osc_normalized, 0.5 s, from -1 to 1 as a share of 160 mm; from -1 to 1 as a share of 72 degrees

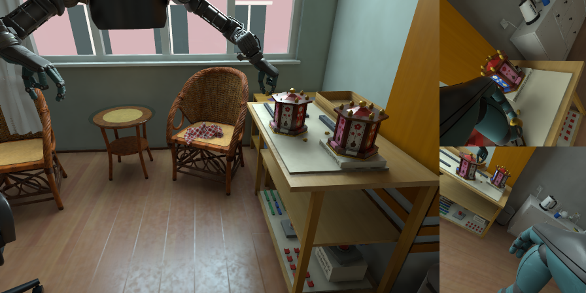R 572 -339 1145, 0 0 -100, 50 87 0, 63, tips 15 8 124, 23 86 125, 6 86 126, -10 40 66. L 492 470 1036, -7 8 -99, -77 -64 0, 5, tips 16 -33 124, 16 -60 125, 7 -45 63, -10 -43 56. Base. Camera 1456 -206 1375, -80 37 -47, 42 91 0

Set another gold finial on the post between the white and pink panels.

[0.000, 0.000, 0.000, 0.000, 0.000, 0.000, -0.31, 0.000, 0.000, 0.000, 0.000, 0.000, 0.000, 0.000, 0.000, 0.000, 0.000, 0.000, 0.000, -0.255, 0.560, -0.081, 0.001, -0.023, 0.000, 1.00, 0.000, 0.000, 0.000, 0.000, 0.000, 0.000, 0.000, 0.000, 0.000, 0.000, 0.000, 0.000, 0.000, 0.000, 0.000]
